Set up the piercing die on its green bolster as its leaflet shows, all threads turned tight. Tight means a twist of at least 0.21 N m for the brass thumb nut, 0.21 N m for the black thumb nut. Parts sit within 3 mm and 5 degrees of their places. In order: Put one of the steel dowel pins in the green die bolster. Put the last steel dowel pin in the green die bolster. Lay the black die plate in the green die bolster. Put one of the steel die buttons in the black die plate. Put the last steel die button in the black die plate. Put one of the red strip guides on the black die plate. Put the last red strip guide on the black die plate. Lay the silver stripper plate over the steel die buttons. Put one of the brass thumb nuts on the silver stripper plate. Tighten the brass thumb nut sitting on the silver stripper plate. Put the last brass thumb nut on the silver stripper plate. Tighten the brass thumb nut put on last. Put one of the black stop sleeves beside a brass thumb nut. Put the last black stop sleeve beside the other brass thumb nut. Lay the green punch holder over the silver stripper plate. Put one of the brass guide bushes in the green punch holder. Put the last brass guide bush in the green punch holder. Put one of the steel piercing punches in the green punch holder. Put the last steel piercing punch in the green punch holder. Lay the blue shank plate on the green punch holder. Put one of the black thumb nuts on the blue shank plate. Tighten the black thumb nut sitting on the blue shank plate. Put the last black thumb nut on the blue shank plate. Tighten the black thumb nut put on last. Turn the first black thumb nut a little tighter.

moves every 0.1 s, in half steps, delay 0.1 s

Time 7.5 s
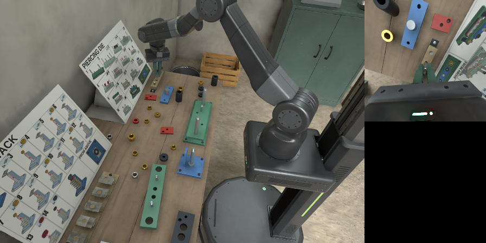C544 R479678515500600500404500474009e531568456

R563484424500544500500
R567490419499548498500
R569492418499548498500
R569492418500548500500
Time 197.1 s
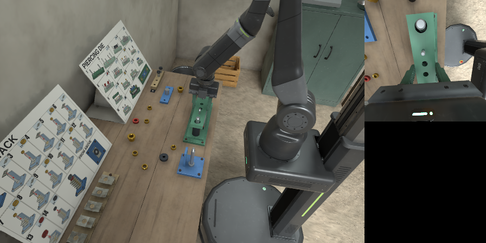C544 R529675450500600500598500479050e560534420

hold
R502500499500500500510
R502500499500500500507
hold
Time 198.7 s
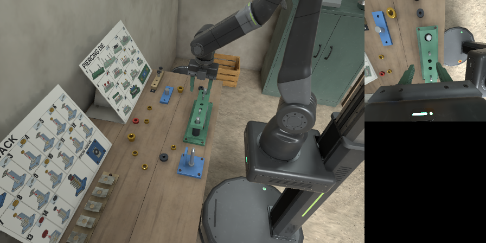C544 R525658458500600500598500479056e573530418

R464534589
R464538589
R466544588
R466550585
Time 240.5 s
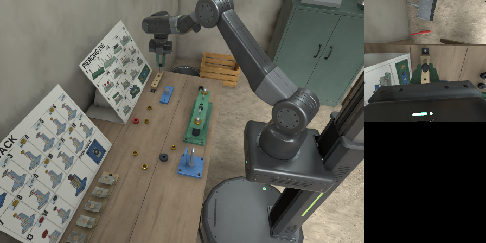C544 R481678535499600500599501489018e532579468

R538446436
R551462416
R557470407
R556472405
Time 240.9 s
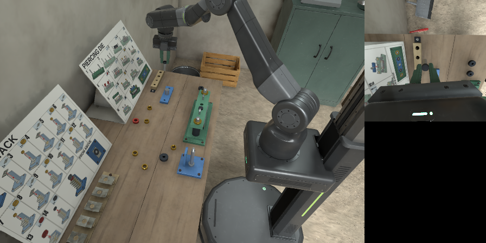C544 R487669526499600500599501489018e538563459

R555474404
R557474403
R557472403
R558472404
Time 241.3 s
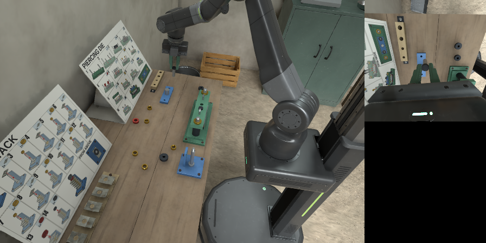C544 R500663503499600500599501489018e548548446

R556472405499498498500
R556472405
R556472405
R558472404500500500500
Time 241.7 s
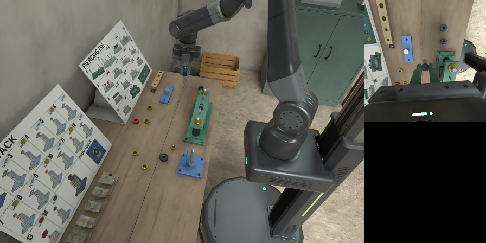C544 R511658485500600500599500490018e560537432

R558472404
R554478406
R547502418
R538526436
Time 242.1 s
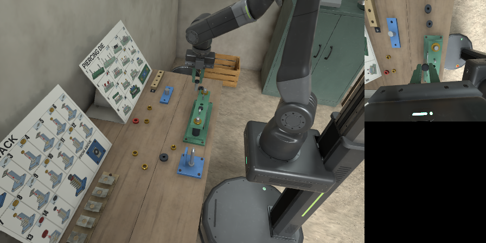C544 R524652462499600501599501490018e575529418

R523538462
R509536485
R502522496
hold
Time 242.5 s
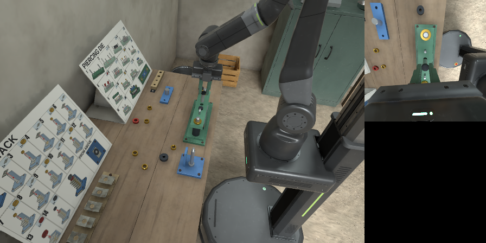C544 R530658453500600500599500490018e576529416

hold
hold
hold
R500500500
hold
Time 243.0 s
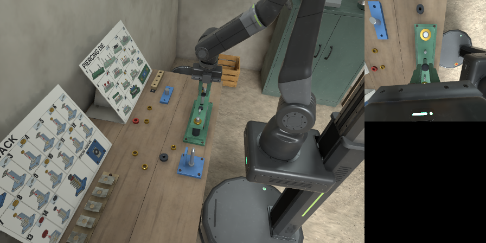C544 R530659453500600500599500490018e575529416

R500500500
R500500500
hold
hold
hold
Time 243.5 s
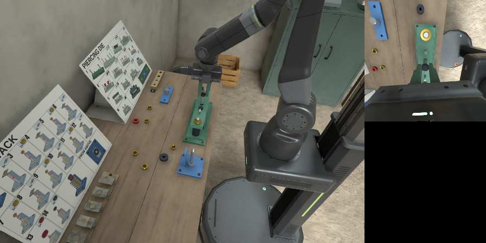C544 R530660453500600500599500490018e575529416

R502502499499500498500
R502506499
R500508500499500498500
R502510499
R502508499
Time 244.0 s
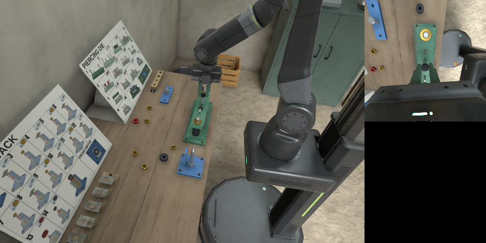C544 R530661453501600499599499490018e573529417

R502506499
R500506500
R499508498
R501510497
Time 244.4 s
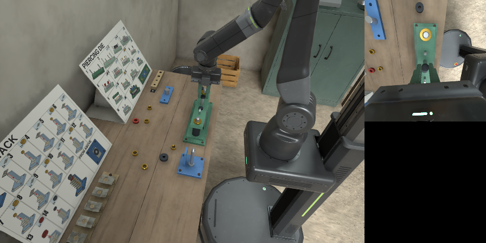C544 R530663453501600499599499490018e572530418

R502510499
R502510499
R500510500
R500510500
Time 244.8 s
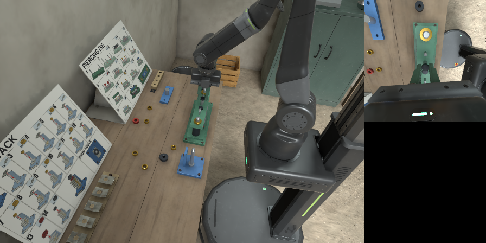C544 R530665453501600499599499490018e569531419

R502510499
R502510499
R502512499
R500510500500494500500
